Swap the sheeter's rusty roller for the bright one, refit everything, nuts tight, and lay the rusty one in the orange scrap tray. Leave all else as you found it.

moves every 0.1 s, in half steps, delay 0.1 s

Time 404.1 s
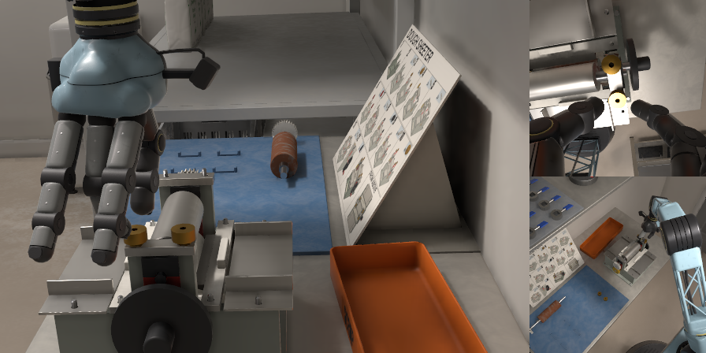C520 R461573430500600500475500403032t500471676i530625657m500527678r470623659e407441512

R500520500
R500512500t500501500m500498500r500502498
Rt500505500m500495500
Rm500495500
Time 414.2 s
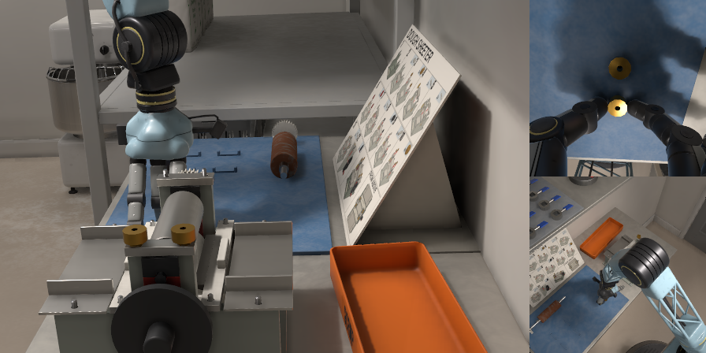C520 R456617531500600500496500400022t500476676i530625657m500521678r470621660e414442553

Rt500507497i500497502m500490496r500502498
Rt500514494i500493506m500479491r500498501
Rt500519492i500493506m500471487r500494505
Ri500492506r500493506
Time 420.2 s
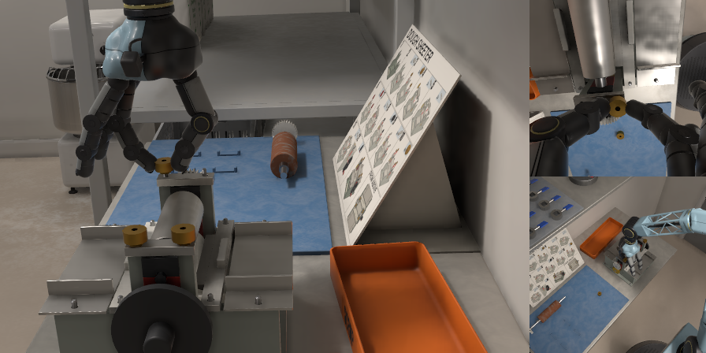C520 R464576481500600500402500519017t500479675i530594677m500519677r470600674e372436478

hold
R499500498500540500500
R499500498500580500500
R500498500500598500500
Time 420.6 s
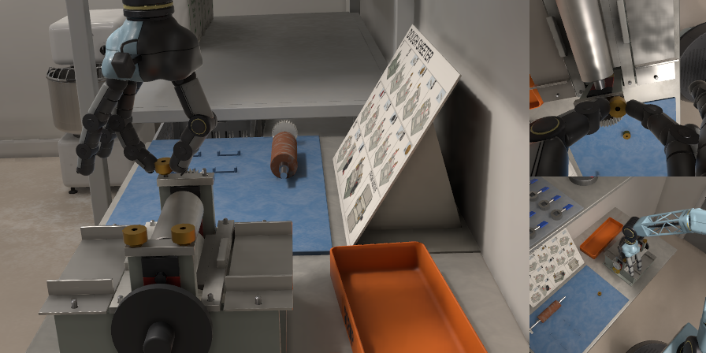C520 R464576481500600500407500537017t500479675i530594677m500519677r470600674e373435479

R500500500500598500500
R500498497500600500500
R499498498500602500500
R499498498500602500500
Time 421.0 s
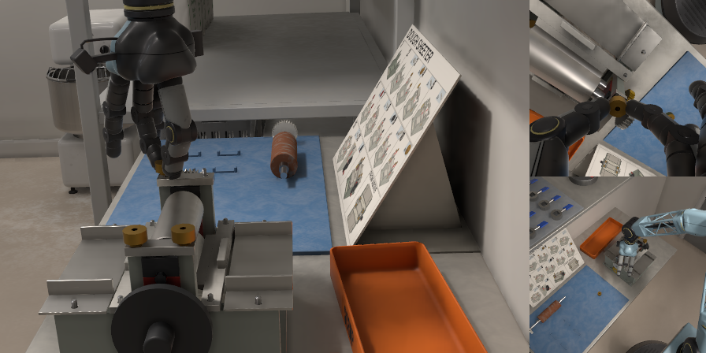C520 R464576481500600500455500589017t500479675i530594677m500519677r470600674e377431488

R499498498500600500500
R499498498500598500500
R497498497500598500500
R499498498500600500500
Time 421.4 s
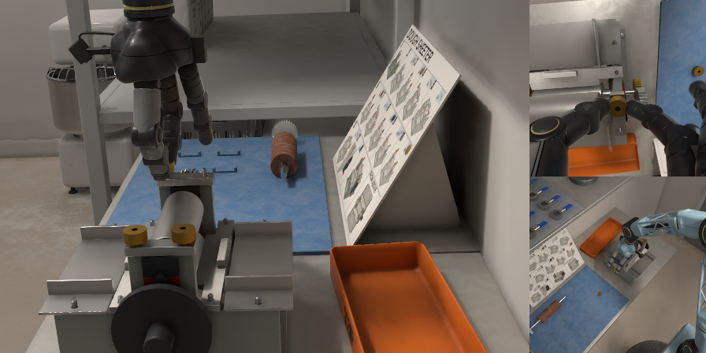C520 R464576481500600500526500597017t500479675i530594677m500519677r470600674e380428497

R499500498501600502500
R497500500501598502500
R497498500500598500500
R497500500500598500500
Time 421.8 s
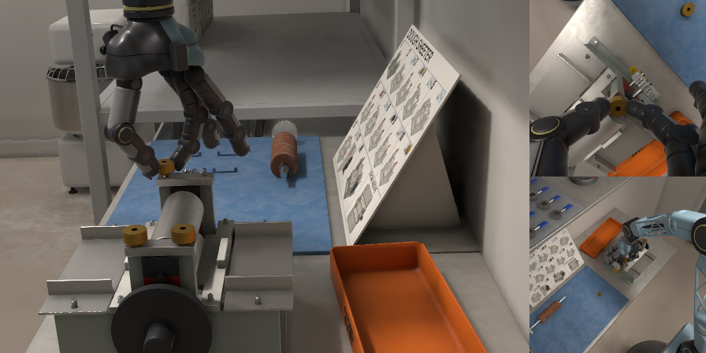C520 R464576480500600500583500555016t500479675i530594677m500519678r470600674e384427505

R497500500501598502500m500471486r500498500
R497500500501598502500
R498500501500596503500
R498500501498596501500r500496502
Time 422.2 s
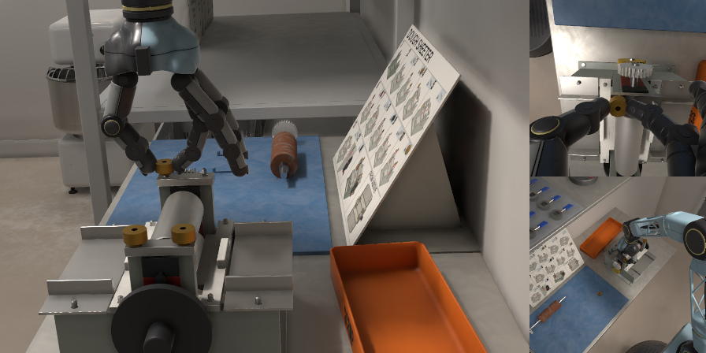C520 R464576480500600500599500486016t500479675i530594677m500519678r470598675e387426512

R498500501500598500500
R498500501500598500500
R498500501501598502500
R498500501501598502500
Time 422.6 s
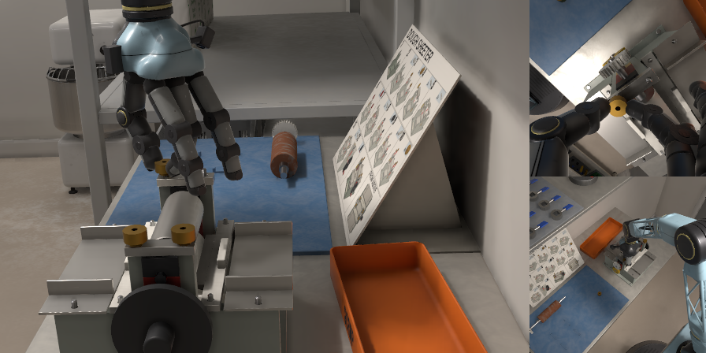C520 R464576480500600500565500424016t500479675i530594677m500519677r470594677e391426520

R498500501501596502500
R498500501501596502500
R498500501500598500500
R498500501500598500500
